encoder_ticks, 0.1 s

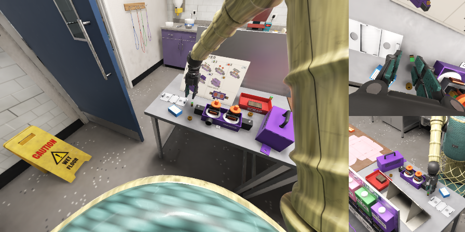R joints 138 -9 19 90 -8 -48 39, 787 25 894, 0 0 -100, -25 -97 0, 36. Torso joints 514. Base. Camera 129 15 1363, 68 13 -73, 18 -98 0
3617,1950,2260,3068,1953,1496,2497,36,514,0,0,2048

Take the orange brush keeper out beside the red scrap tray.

3660,1982,2251,3116,1947,1493,2479,36,514,0,0,2048
